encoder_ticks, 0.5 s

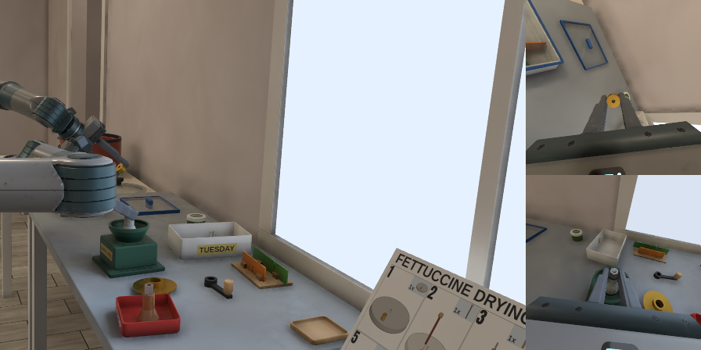R joints 93 16 -92 126 -146 92 94, 619 59 137, 81 23 -54, 27 -96 0, 23. L joints 125 66 -119 131 -129 76 155, 632 397 186, 75 21 -62, 66 -19 73, 29. Torso joints 559. Base. Camera 437 -1352 514, 34 92 -18, 94 -33 7
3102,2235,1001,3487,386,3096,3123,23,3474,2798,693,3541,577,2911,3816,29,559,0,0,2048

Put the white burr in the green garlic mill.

3101,2233,985,3486,376,3091,3134,0,3477,2797,695,3541,581,2912,3814,0,557,0,0,2048
